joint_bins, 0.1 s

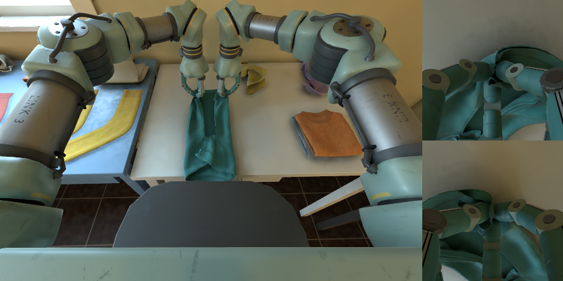R joints 98 8 -105 57 -107 99 -14, 624 -56 865, 2 0 -100, -86 -51 -2, 3, tips 0 -10 145, 8 4 144, -9 4 144. L joints 98 8 -103 57 -109 100 -13, 623 55 865, 1 0 -100, 87 -49 1, 5, tips 0 11 145, 8 -5 144, -9 -5 144. Torso joints 261. Base. Head 0 54. Camera 100 0 1286, 58 0 -82, 0 -100 0

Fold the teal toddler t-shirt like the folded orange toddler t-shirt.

131 132 129 140 126 126 137 0 128 128 128 128 128 128 128 128 128 131 131 129 137 127 128 134 0 128 128 128 128 128 128 128 128 128 128 128 128 128 128 128
